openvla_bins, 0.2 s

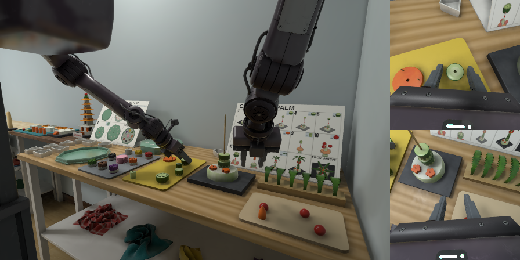R 161 90 586, 10 71 70, 99 3 -16, 36. L -44 124 896, 57 62 54, 61 13 -78, 50. Base. Camera 1095, 0 -98 -18

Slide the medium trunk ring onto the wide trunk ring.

128 128 128 128 128 128 84 128 129 128 128 128 128 117 128 128 128
